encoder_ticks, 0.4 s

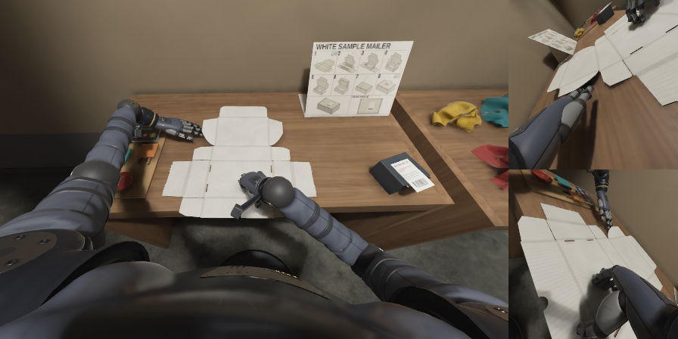R joints 21 13 -59 123 10 -87 27, 361 59 16, 0 0 -100, 76 65 0, 75, tips 15 1 124, 21 91 125, 4 90 124, -12 91 121, -28 93 108. L joints 45 39 -20 43 83 -84 -88, 591 407 -12, 3 -8 -100, -37 92 -9, 32, tips 55 -104 75, 27 -143 97, 4 -158 97, -18 -145 97, -39 -121 88. Torso joints 672. Base. Head 8 57. Camera 116 9 570, 54 8 -84, 14 -99 0
2283,2191,1380,3442,2163,1058,2351,75,15,1,124,21,91,125,4,90,124,-12,91,121,-28,93,108,2563,2489,1824,2535,2993,1090,1052,32,55,-104,75,27,-143,97,4,-158,97,-18,-145,97,-39,-121,88,672,0,0,2048,2140,2700

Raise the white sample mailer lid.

2273,2199,1373,3420,2163,1075,2348,71,15,4,125,21,90,126,4,90,125,-12,92,121,-28,93,108,2444,2463,1944,2607,3100,1191,940,30,55,-104,75,27,-143,97,5,-157,97,-18,-145,98,-39,-122,85,671,0,0,2048,2140,2700
